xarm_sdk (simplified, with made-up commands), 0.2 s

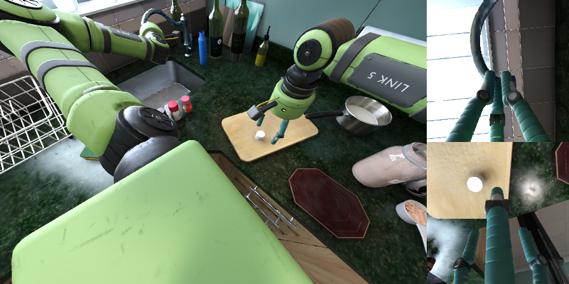R 384 151 1048, 0 0 -100, 32 -95 0, 69. L 301 783 1137, 25 97 -5, 37 -14 -92, 10. Camera 91 55 1395, 31 41 -86, 80 -60 0
right.set_servo_cartesian([383.8, 151.5, 1047.9, 180.0, 0.0, 18.5])
right.set_gripper_position(577)
left.set_servo_cartesian([300.5, 783.2, 1136.9, -93.1, -23.1, -13.2])
left.set_gripper_position(86)

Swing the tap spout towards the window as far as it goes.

right.set_servo_cartesian([383.6, 151.4, 1047.7, 179.9, 0.1, 18.5])
left.set_servo_cartesian([292.1, 807.0, 1136.9, -93.2, -23.1, -13.4])
